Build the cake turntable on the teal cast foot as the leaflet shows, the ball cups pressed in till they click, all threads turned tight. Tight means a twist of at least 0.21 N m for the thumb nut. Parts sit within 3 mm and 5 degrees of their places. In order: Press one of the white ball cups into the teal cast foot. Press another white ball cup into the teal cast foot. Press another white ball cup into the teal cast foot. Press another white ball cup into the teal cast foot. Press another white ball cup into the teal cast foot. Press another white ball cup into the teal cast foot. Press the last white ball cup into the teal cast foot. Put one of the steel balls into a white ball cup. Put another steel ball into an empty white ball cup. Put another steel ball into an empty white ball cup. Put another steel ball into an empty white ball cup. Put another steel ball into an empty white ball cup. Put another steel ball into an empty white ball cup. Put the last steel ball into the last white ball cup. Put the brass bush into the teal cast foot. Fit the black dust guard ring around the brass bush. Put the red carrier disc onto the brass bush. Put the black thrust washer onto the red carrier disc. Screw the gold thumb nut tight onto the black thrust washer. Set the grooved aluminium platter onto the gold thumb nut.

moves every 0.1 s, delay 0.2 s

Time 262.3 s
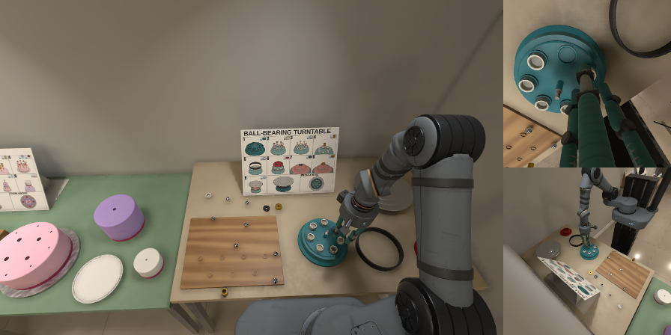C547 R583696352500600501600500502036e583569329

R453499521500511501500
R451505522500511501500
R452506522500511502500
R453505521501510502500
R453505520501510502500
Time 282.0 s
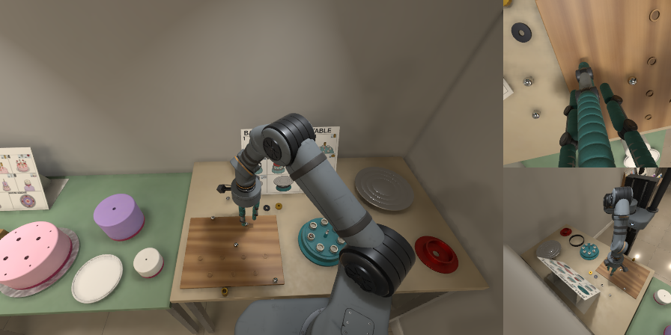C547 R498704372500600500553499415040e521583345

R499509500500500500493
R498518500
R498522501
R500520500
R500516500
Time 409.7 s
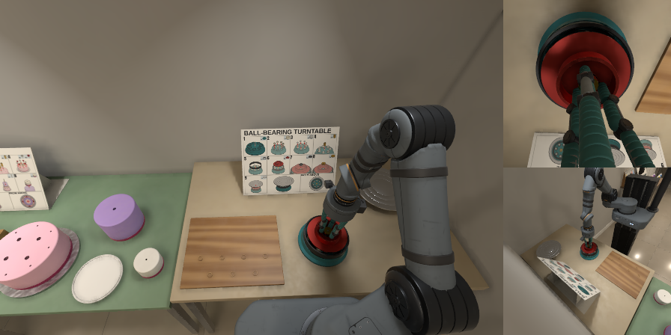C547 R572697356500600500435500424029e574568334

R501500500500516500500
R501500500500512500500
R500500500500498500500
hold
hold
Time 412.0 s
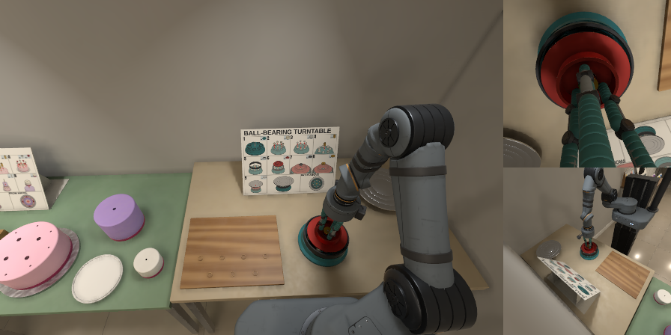C547 R572697356500600500418500443036e574568335

R500500500500447500500
R500500500500447500500
R500500500500455500500
R500500500500466500500
R500500500500481500500
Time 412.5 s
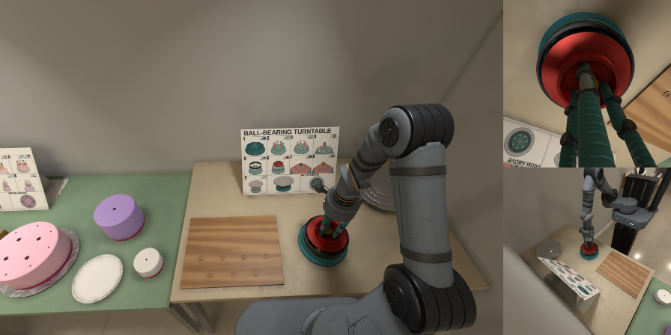C547 R572697356500600500493500400038e574568335

R500500500500493500500
hold
R500500500500501500481
hold
hold
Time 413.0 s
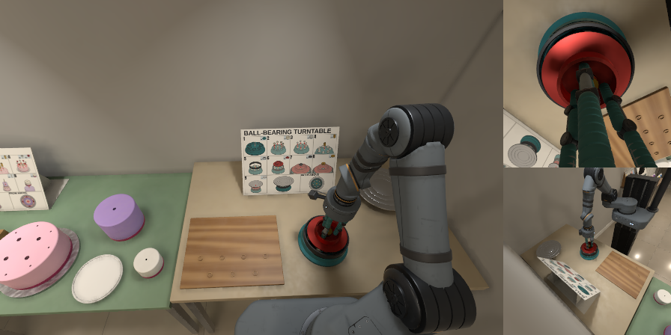C547 R572697356500600500526500403038e574568335

hold
hold
hold
hold
R500500500500505500500
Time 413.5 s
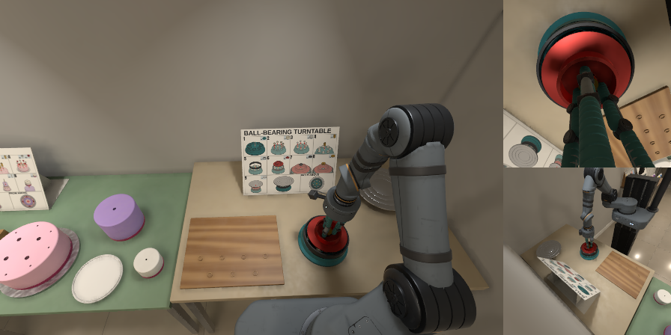C547 R572697356500600500525500403028e574568335

R500500500500509500500
R500500500500511500500
R500500500500512500500
R500500500500513500500
R500500500500512500500e501502496
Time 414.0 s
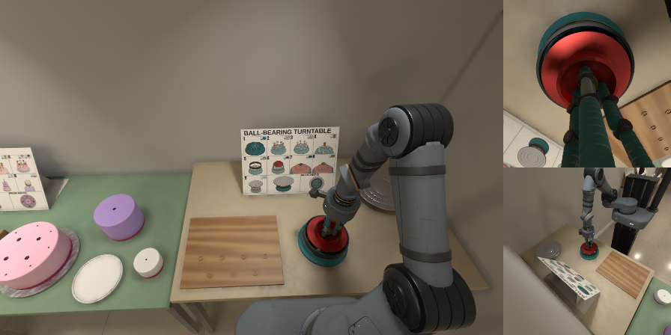C547 R572697356500600500513500401028e574568335

R500500500500508500500
hold
hold
R500500500500501500512
hold
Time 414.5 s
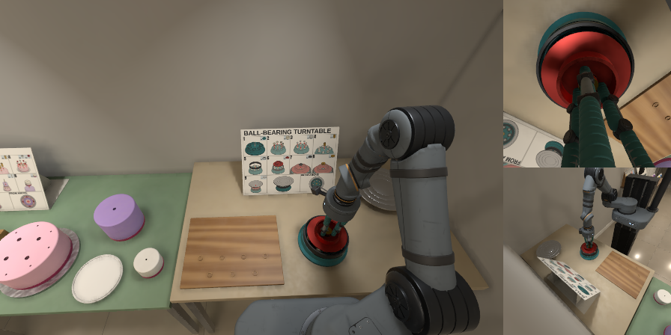C547 R572697356500600500500500400028e574569334

hold
hold
hold
hold
R502486500
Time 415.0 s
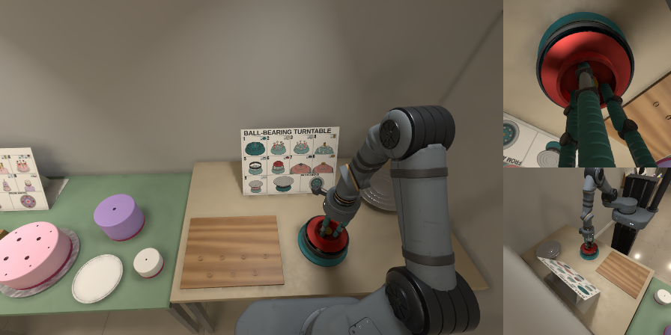C547 R572697355500600500500500400040e574568334

R506474501501500500493
R515476502504503502500
R523486504508506505500
R526495506510508507500
R527500506512509507500
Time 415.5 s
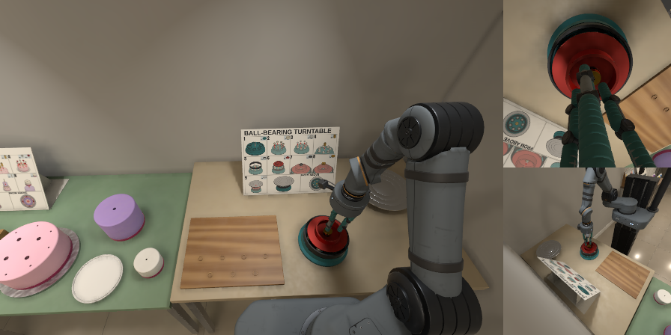C547 R577689356498600504496504400033e577563328

R527502506513509507500
R525501505513509507500
R521500505512508506500
R516500505510506506500e513514472
R515500506510506506500e516508487
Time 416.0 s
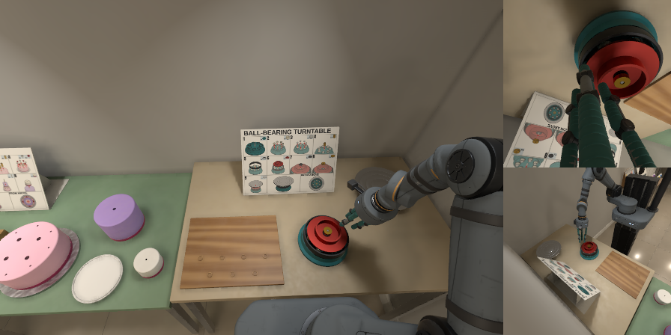C547 R590689360489596527478524405033e592567311

R517501506510507505500e517505494
R521502505510507505500e519505495
R521501504511507506500e521506497
R524500506512508506500e524509496
R526501507513509506500e526514497
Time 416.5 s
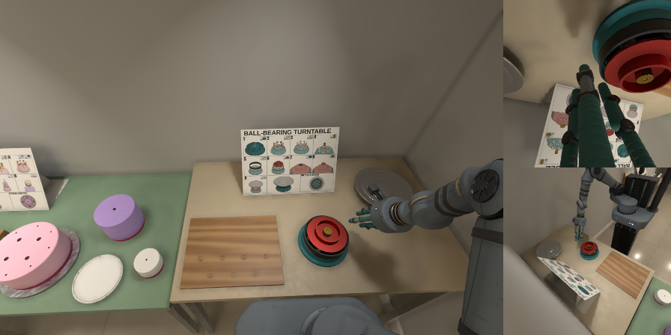C547 R600690362484588545464537415033e600572303

R527501507513509506500e527516497
R527501506513509506500e527517497
R527501506514510506500e527520497
R526501506514510507500e526522495
R526501506513509507500e525524494
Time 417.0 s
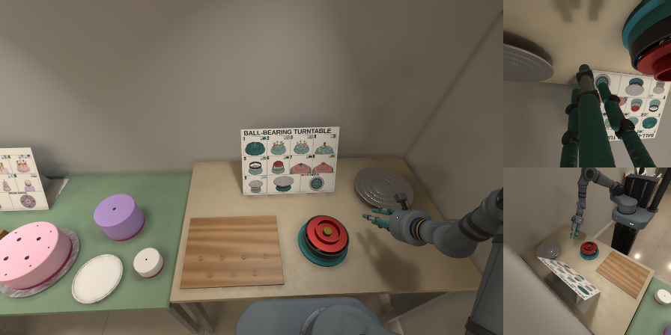C547 R615690366484570569444551435033e617581302

R527500505513509507500e526526495
R527501505513509507500
R526502506513509507500e522531495
R526502505513510506500e520533497
R525504505513510506500e519533500
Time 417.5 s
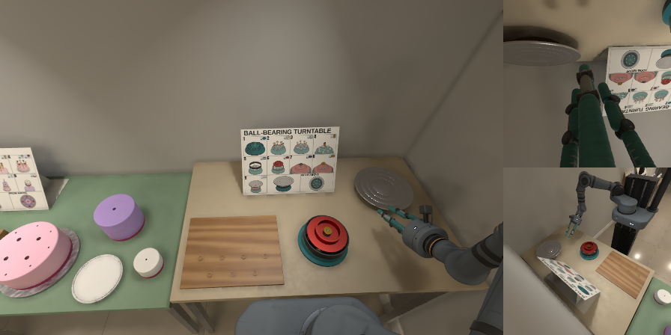C547 R628691369489552585429555457033e628592300

R525508505513510507500e518538499
R523511505514509507500
R521514503514509506500
R517520501511509506500
R513529501507506504500
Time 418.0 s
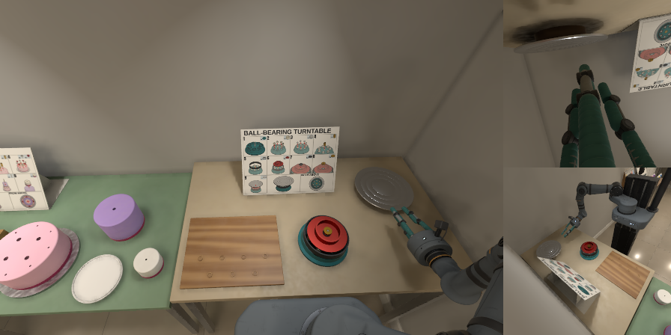C547 R643695372501526597415552487033e638617298

R508533502
R504530501
R500522500499501500500
R499511500
Re512501511
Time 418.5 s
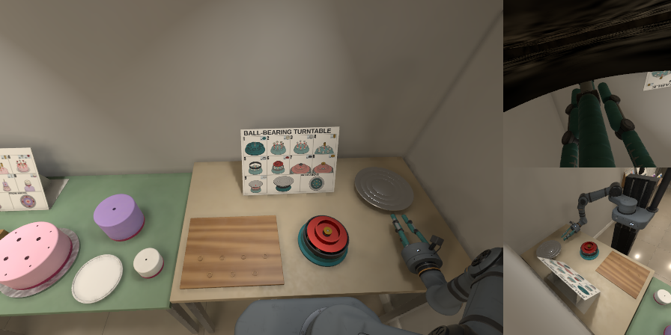C547 R647710372505519598413549495033e638637297

Re512499510
Re513499509
hold
hold
R504503510502500500500
R508506521503500500500e500516514
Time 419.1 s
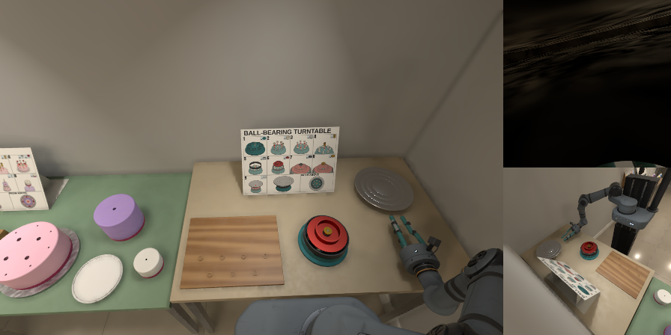C547 R647711372505520598413549495033e638637297

R509508531502500500500e497516520
R508506537502500500500
R505502534
R503500529
R503500523
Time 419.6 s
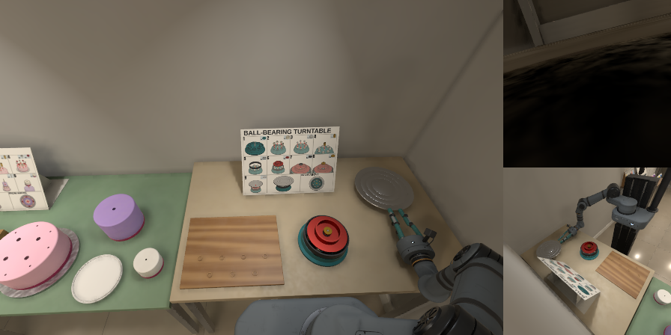C547 R650713384504516599413549496033e636644304

R502500517
R501500508
R500500502
hold
hold
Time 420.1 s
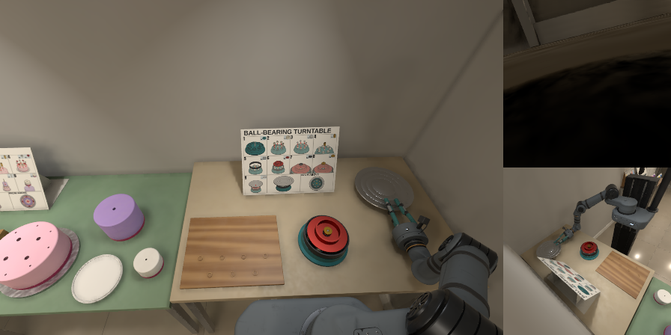C547 R651713396505515599413549496033e634645311

R500500501500501500467
R500499500
hold
hold
hold
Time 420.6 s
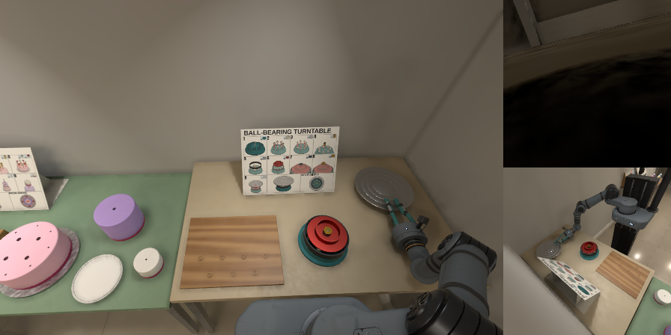C547 R651713396506516599413549497023e634645312

hold
hold
hold
R499504499497499500500
hold
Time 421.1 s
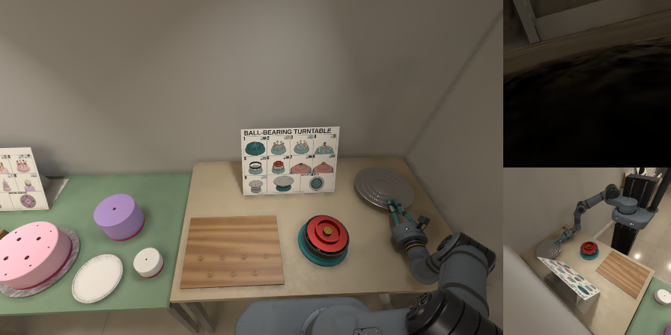C547 R651712396506513599413550499014e633646312

hold
R499498499499500500500
R499491499502500500500
R499484499505499500500
R498476499507499499500
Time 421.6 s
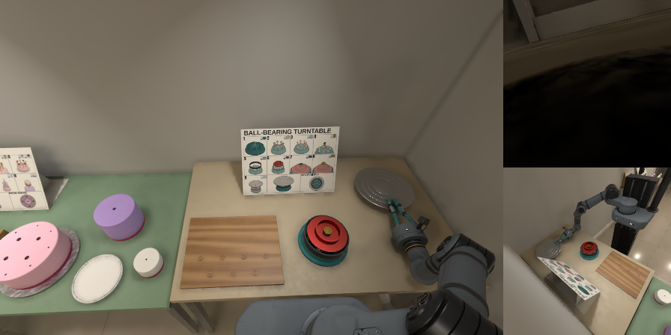C547 R651711396506512599413550499013e633646311

R494465495509497499500
R485459489509494500500
R476462482506491500500
R468468477505488500500
R463476473504486500500e510483488
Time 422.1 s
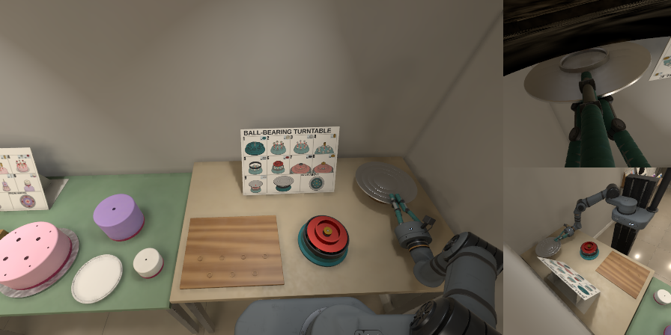C547 R647699393502502600413550500011e634640309

R461480470504486500500
R461484470503486501500e512491490
R459488467503486501500e514493491
R460489466503486501500e512498490
R460491466503485501500e510500488
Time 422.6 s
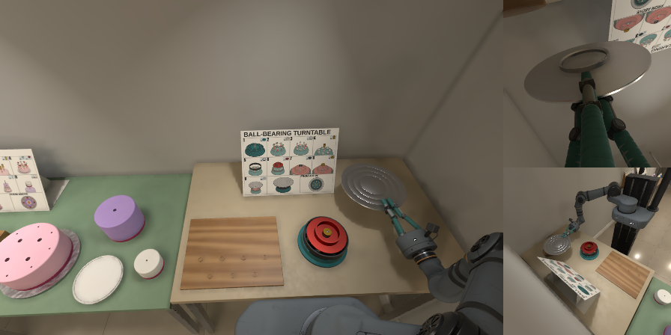C547 R626687376475501597416550478011e642626302

R461494464503485501500e509503486
R461497463503486501500e508508486
R462498462503486502500
R462499462502486502500
R466499464502487501500
